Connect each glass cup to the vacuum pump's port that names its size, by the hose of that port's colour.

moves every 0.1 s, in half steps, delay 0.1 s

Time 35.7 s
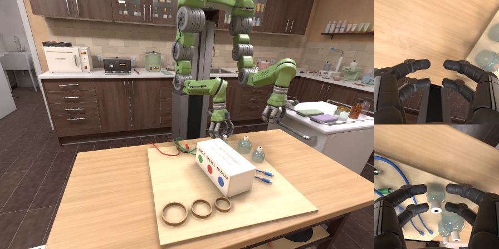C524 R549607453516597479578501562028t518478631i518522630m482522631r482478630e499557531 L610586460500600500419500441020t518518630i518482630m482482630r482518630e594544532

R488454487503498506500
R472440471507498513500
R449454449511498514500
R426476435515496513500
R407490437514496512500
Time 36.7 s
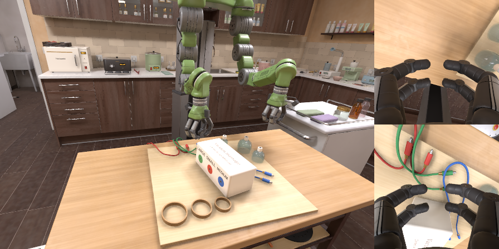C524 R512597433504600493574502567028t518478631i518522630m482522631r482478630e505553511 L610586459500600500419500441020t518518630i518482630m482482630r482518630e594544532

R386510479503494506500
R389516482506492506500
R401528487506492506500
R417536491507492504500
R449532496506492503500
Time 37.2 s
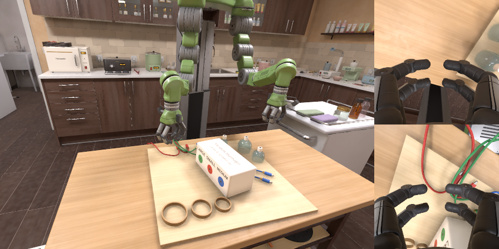C524 R484602427501600498569501572028t518478631i518522630m482522631r482478630e500552502 L610586459500600500419500441020t518518630i518482630m482482630r482518630e594544532

R477520500
R494508503501498501500
hold
hold
hold
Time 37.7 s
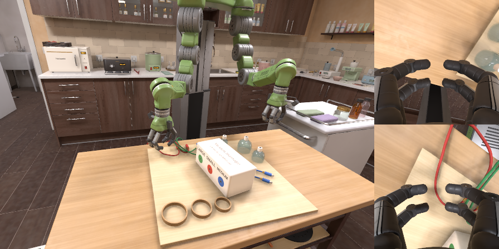C524 R479606427500600501567499574028t518478631i518522630m482522631r482478630e499552501 L610586460500600500419500441020t518518630i518482630m482482630r482518630e594544532

hold
hold
R504524504t500505500i500495500m500495500r500505500
R506546506
R503544506i500495500m500495500
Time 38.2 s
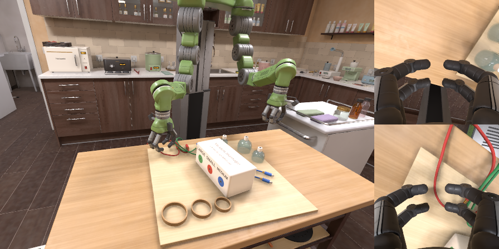C524 R479612427500600501567499574021t518482631i518519630m482519631r482481630e499553501 L610586459500600500419500441020t518518630i518482630m482482630r482518630e594544532

R500528503t500500499i500498499m500498499r500502499
R500516503t500503497i500494497m500493496r500506497
R500508503t500499500i500499500m500499500r500501500
Rt500502499i500495498m500494498r500505498
R500500503t500500501i500502502m500502502r500498502
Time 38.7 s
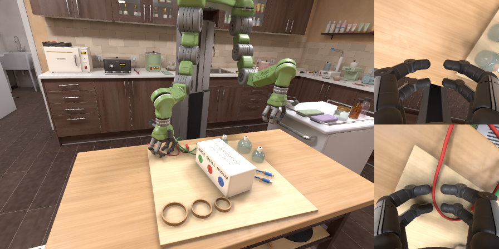C524 R479616427500600501567500574014t518484629i518514629m482514629r482486629e499553502 L610586459500600500419500441020t518518630i518482630m482482630r482518630e594544532

Rt500502500i500497500m500497500r500503500
Rt500500502i500503502m500503502r500498502
Rt500502501i500499501m500499501r500501501
Rt500504501i500496501m500496501r500504501
Rt500505501
Ri500495500m500495500r500504500
Rt500504500i500495500m500495500r500505500
Rt500504500i500495500m500495500r500505500
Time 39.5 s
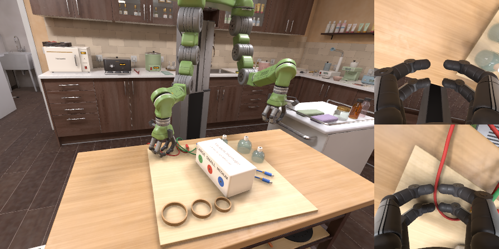C524 R479616427500600500567500574005t518489631i518510630m482510630r482490630e499553502 L610586460500600500419500441020t518518630i518482630m482482630r482518630e594544532

Ri500495500m500495500r500505500
Rt500505500i500494500m500494500r500505500
Rt500505499m500494499r500506499
Rt500501498i500497498m500497498r500503498
R501506504500500500500t500506495i500491494m500491494r500509494
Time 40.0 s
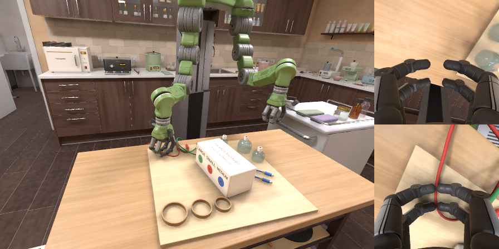C524 R479616427500600500567500574000t518492632i518508633m482507633r482491633e499553502 L610586460500600500419500441020t518518630i518482630m482482630r482518630e594544532

Rt500510493i500485490m500486490r500515490
Rt500512492i500482488m500482488r500519488
R501496501
R500490494
R494488470
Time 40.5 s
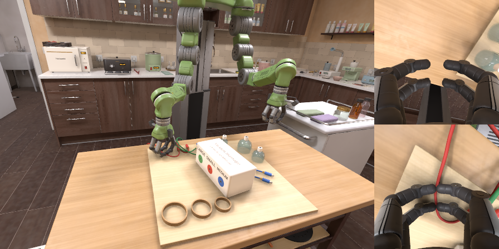C524 R479616427500600500567500574000t518493631i518507631m482507631r482491632e499553501 L610586459500600500419500441020t518518630i518482630m482482630r482518630e594544532

R490490449
R487492437
R489494436
R489496439
R491496447
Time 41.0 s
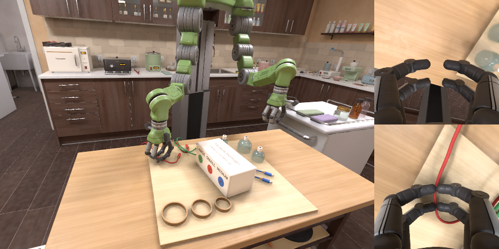C524 R476614412500600501567499574000t518493631i518507631m482507631r482492632e495548485 L610586459500600500419500441020t518518630i518482630m482482630r482518630e594544532

R495502469
R497508489
hold
hold
hold
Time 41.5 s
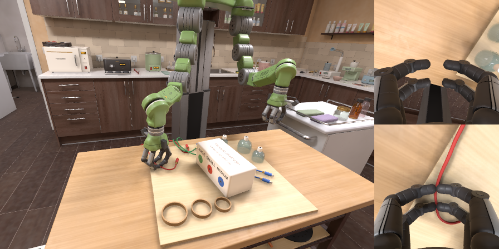C524 R475616405500600500567500574000t518493631i518507631m482507631r482492632e494546480 L610586459500600500419500441020t518518630i518482630m482482630r482518630e594545532

hold
Rm500483489
Rt500506495i500489492m500489492r500512492
Rt500497498i500501497m500501497r500500497
Rt500490500i500510499m500510499r500492499
Rt500489500i500512500m500512500r500490499
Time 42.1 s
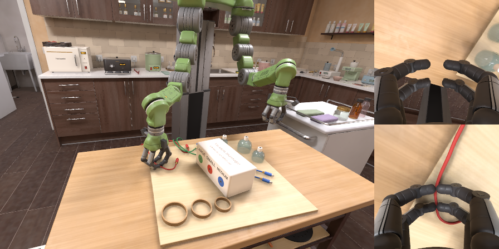C524 R475616405500600500567500574004t518489630i518509629m482509630r482490630e494546480 L610586459500600500419500441020t518518630i518482630m482482630r482518630e594544532

Rt500491501i500511501m500511501r500490501
Rt500497500i500505500m500505500r500495500
Ri500501500m500501500
Rt500501500
R500488503
R501478504500498500500
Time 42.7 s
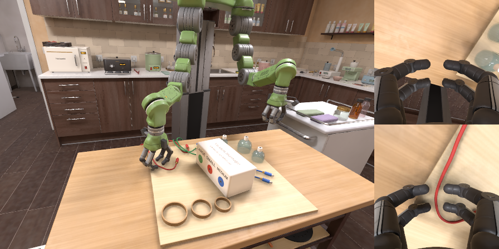C524 R475615405500600500567500574021t518482630i518519630m482518630r482482630e494546480 L610586459500600500419500441020t518518630i518482630m482482630r482518630e594544532

R503472503500480500500
R508472503500460500500
R513476502500450500500
R516484502500446500500
R517488500500444500500
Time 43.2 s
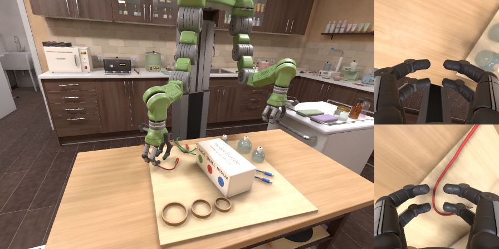C524 R477609405500600500547500588021t518482631i518519630m482518630r482482630e495545481 L610586459500600500419500441020t518518630i518482630m482482630r482518630e594544532

R518488502500444500500
R521490502500444500500
R521492502500444500500
R520494503500446500500
R521494502499446499500
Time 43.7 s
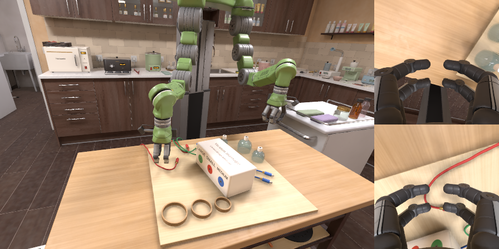C524 R482607405500600500491500600021t518482631i518519630m482518630r482482630e497544481 L610586459500600500419500441020t518518630i518482630m482482630r482518630e594544532

R523494503499444499500
R523494503500444500500
R523494503500444500500
R521494502500444500500
R520496503499444501500
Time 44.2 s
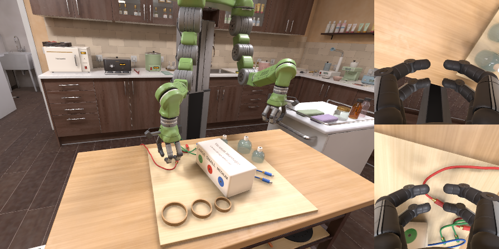C524 R488606405500600500446500584021t518482631i518519630m482518630r482482630e499544482 L610586459500600500419500441020t518518630i518482630m482482630r482518630e594544532

R521498505500446500500
R520498503499444499500
R518500502499444499500
R515504505500446500500
R514506503500448500500
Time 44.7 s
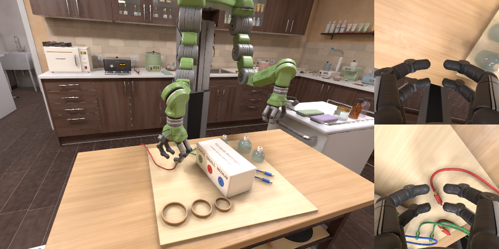C524 R493606405500600499411501546021t518482631i518519630m482518630r482482630e500543483 L610586459500600500419500441020t518518630i518482630m482482630r482518630e594544532

R510508504500456500500
R507506504500468500500
R503502503500482500500
R500500503
hold
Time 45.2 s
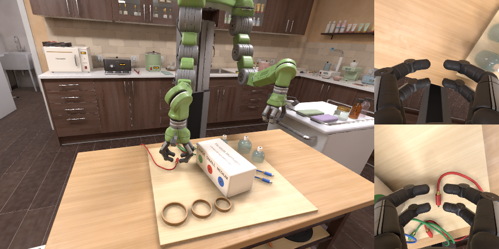C524 R495608405500600500401500512021t518482631i518519630m482518630r482482630e501543482 L610586459500600500419500441020t518518630i518482630m482482630r482518630e594544532

hold
R496516507499500501500
R494534511499498501500
R496536510
R498526504
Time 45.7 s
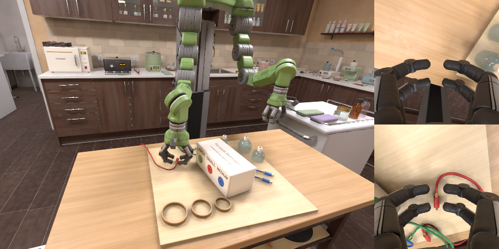C524 R494612406500600500401500511021t518482631i518519630m482518630r482482630e501544483 L610586459500600500419500441020t518518630i518482630m482482630r482518630e594544532

R499516501
R500508503
hold
Rr500500501
hold
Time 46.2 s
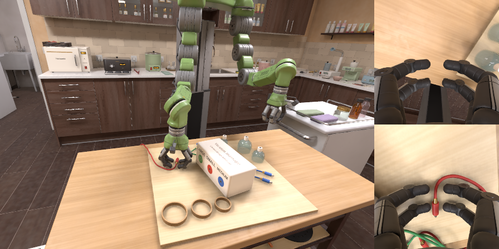C524 R494616406500600499401500511021t518482630i518518630m482518630r482482630e501545483 L610586460500600500419500441020t518518630i518482630m482482630r482518630e594544532

Rm500500501
Ri500499501
Rt500502501i500498501m500498501r500502501
Rt500505500i500495500m500495500r500505500
Rm500495500r500505500
Rt500504500i500495500m500495500r500505500
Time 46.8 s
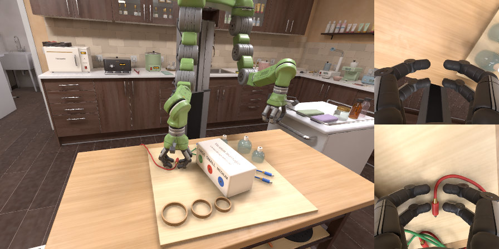C524 R494616406500600499401500511015t518485631i518516631m482516630r482484630e501545483 L610586460500600500419500441020t518518630i518482630m482482630r482518630e594544532

Rt500503500i500495500m500495500r500505500
Ri500495500
Rt500503500i500495500m500500501r500500501
Rt500503500i500495500m500501500r500499500
Rt500504500i500495500
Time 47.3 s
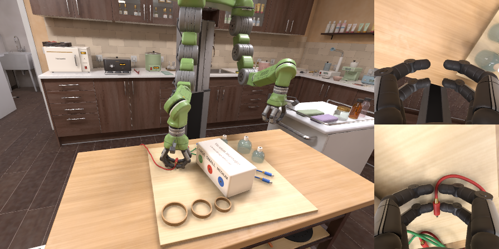C524 R494616406500600499401500511004t518489631i518510631m482512631r482487631e501545483 L610586460500600500419500441020t518518630i518482630m482482630r482518630e594544532

R501504504t500504500i500495500
R501504504t500504500i500495500
Rt500504499i500494499
Rt500502499i500499499
Rt500509493i500485490m500486492r500514492
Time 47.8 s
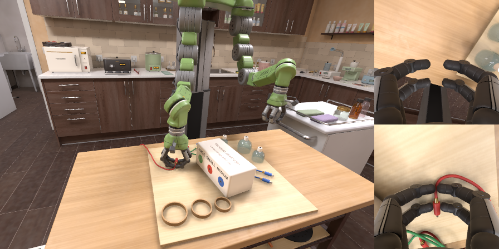C524 R494616406500600499401500511001t518491631i518508632m482513630r482486630e501545483 L610586460500600500419500441020t518518630i518482630m482482630r482518630e594544532

Rt500518485i500473477m500473480r500527480
Rt500524479i500466466m500467470r500533470
R501500504i500466467m500468472r500532472
R501492504t501522481i500466468m500469473r500531473
R501482504r500531474
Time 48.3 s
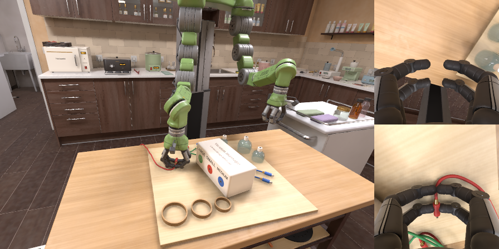C524 R494616406500600499401500511000t518494629i518507629m482510628r482489628e501545484 L610586459500600500419500441020t518518630i518482630m482482630r482518630e594544532

R500472503
R501470504i500467469
R500478503t499522482
Rm500469474
hold
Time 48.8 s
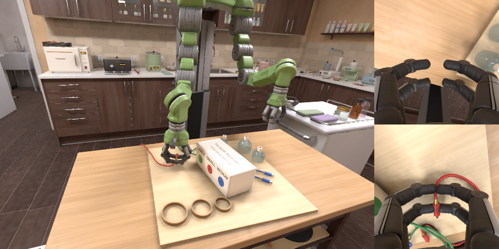C524 R494611406500600499401500511000t520493629i518506629m482510628r482489628e501544484 L610586459500600500419500441020t518518630i518482630m482482630r482518630e594544532

Rt499522481
hold
R503496503 L499498501500502500500
R501486504i500467468 L492498489497510494500
R500476500500502500500 L482498473493522487500
